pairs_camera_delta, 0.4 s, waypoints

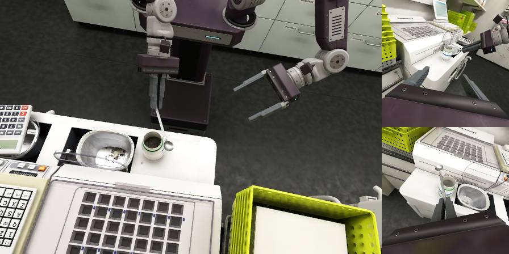R -106 -69 688, -10 93 35, -85 10 -51, 7. L 166 -71 684, -87 45 22, -36 -87 34, 94. Camera 737, 10 -41 -91

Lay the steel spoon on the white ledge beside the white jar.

R: position x=+58 y=+21 z=+63 rotation rx=-2.1 ry=+19.8 rz=+7.6 grip=-7 | L: position x=+0 y=+0 z=+0
